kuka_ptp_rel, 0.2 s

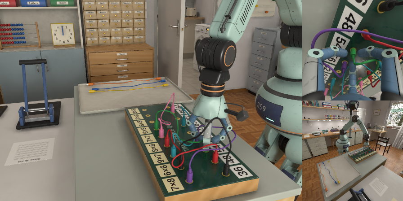R joints -25 39 100 -5 36 30, 457 222 63, 1 -1 -100, 100 0 1, 27, tips 0 -22 133, 18 11 132, -19 11 132. Torso joints 302. Base. Camera 768 777 436, -24 -90 -37, -96 26 0

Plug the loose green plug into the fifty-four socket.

GRIP(27.9)
SET_thumb({thumb_x 0.0, thumb_y 0.9, thumb_z -0.5})
SET_index({index_x -1.0, index_y -0.2, index_z 0.0})
SET_middle({middle_x 1.5, middle_y -0.8, middle_z -0.2})
